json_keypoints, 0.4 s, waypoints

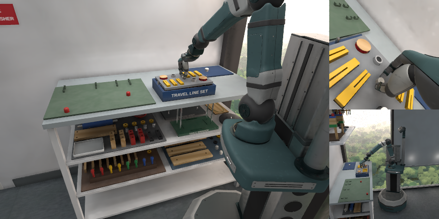R 285 -433 89, -1 -3 -100, 46 -89 2, 3, tips 15 34 124, 16 61 125, 7 45 63. Base. Camera 359 610 460, 2 -87 -49, -100 -3 1
{"arm": {"points": [285.5, -429.3, 208.9, 279.2, -422.4, 88.7, 289.9, -443.1, 89.3], "thumb": [15.2, 34.4, 123.8], "index": [15.8, 60.7, 125.0], "middle": [6.7, 44.7, 62.5]}, "base": [0.0, 0.0, 0.000]}

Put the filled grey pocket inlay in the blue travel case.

{"arm": {"points": [285.5, -429.4, 201.7, 280.1, -424.1, 81.5, 289.2, -441.8, 81.9], "thumb": [18.1, 58.9, 113.5], "index": [20.5, 37.6, 115.0], "middle": [6.7, 44.8, 62.4]}, "base": [-0.1, 0.0, 0.000]}
